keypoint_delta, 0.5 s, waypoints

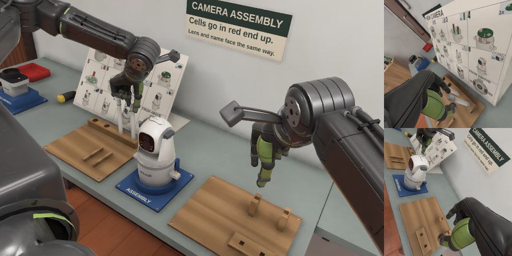R 150 371 432, 1 100 0, -3 0 100, 24, tips 15 20 125, 15 74 126, 6 44 74, -10 41 66, -21 39 59. L -146 462 798, 0 100 0, 60 0 -80, 13, tips 15 -27 124, 15 -66 125, 6 -44 74, -10 -40 66, -21 -39 59. Base. Camera 608, 4 55 83, 100 -7 0

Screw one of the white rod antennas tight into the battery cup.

R500500499499500506500500497t500500500i500500500m500500500r500500500l500500500 L499500500496500505504500495t500496500i500505500m500500500r500500500l500500500 B500500500
